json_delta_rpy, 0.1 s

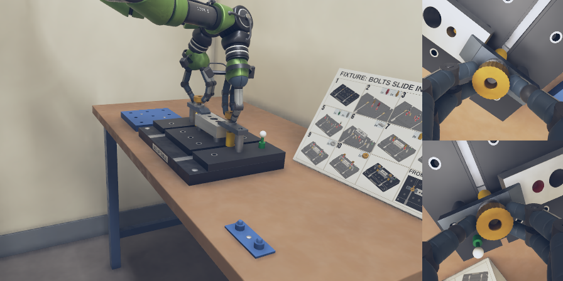R 590 -104 145, 5 16 -99, 26 95 16, 29, tips 0 -23 145, 12 22 146, -12 23 146. L 591 101 144, 8 -14 -99, -51 85 -16, 29, tips 0 24 145, 12 -23 146, -12 -21 147. Base. Camera 62 -956 413, 45 83 -33, 88 -47 5

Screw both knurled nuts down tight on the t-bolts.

{"right": {"position": {"x": -0.5, "y": 0.2, "z": 0.0}, "rotation": {"roll": 0.2, "pitch": 0.1, "yaw": -11.1}, "grip": 0.11}, "left": {"position": {"x": 0.6, "y": 0.2, "z": 0.0}, "rotation": {"roll": 0.0, "pitch": 0.0, "yaw": -11.5}, "grip": 0.11}}
